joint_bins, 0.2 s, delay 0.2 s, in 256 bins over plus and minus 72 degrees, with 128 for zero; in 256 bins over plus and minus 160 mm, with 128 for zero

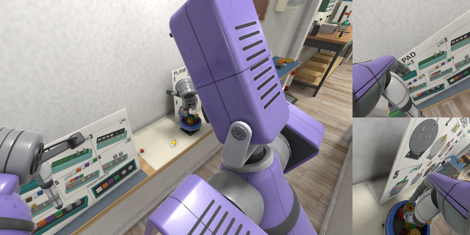R joints 134 61 -114 114 62 -97 121, 488 -342 979, 1 1 -100, 36 -93 -1, 10, tips 14 29 124, 15 64 125, 7 45 63, -10 43 56. L joints 38 102 22 129 96 -81 43, 391 308 1174, 0 0 -100, -100 0 0, 96, tips 15 12 123, 21 -106 124, 4 -106 125, -13 -107 122. Torso joints 426. Base. Camera 33 302 1544, 50 -62 -61, -76 -65 3

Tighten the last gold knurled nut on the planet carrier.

131 119 120 111 148 125 150 0 128 128 128 128 128 128 128 128 128 128 128 128 128 128 127 128 128 128 128 255 128 128 128 128 128 128 128 128 128 128 128 128 129 128 128 128
